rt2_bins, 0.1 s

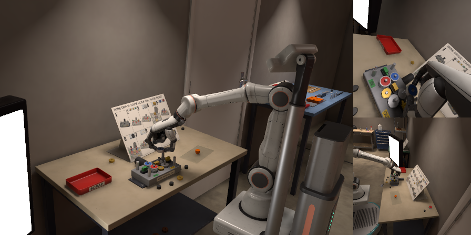R 549 105 103, 0 -1 -100, 94 35 -1, 18, tips 24 39 155, 25 93 156, 9 64 89, -14 60 79, -31 60 72. Base. Camera -326 1218 794, 55 -77 -34, -80 -60 6

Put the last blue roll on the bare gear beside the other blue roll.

0 128 129 124 128 128 128 249 128 128 128 128 128 128 128 128 128 128 128 128 128 128 128 128 128 128
